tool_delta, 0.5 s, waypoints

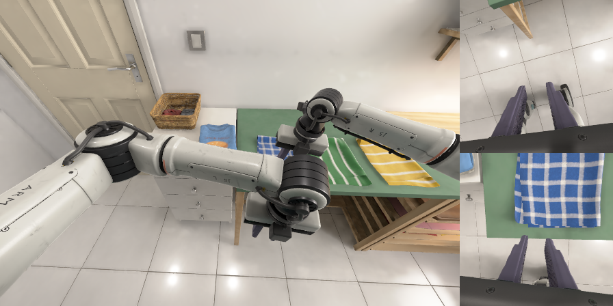R 181 446 373, -12 99 12, 97 14 -19, 30. L 88 448 158, -5 99 9, 99 6 -16, 35. Base. Head 0 45. Camera 1339, 0 71 71, 100 0 0

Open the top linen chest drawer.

R500500500 L547385530481521485505 E500500
